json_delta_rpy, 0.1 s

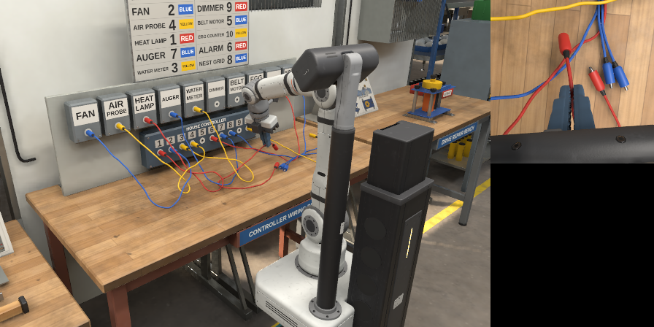R 442 -123 93, 6 -35 -94, -98 -18 0, 3. Base. Camera -616 932 661, 68 -61 -40, -67 -75 1

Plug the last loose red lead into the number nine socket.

{"arm": {"position": {"x": -0.3, "y": 8.1, "z": -10.2}, "rotation": {"roll": 1.4, "pitch": 0.1, "yaw": -0.1}, "grip": 0.00}}
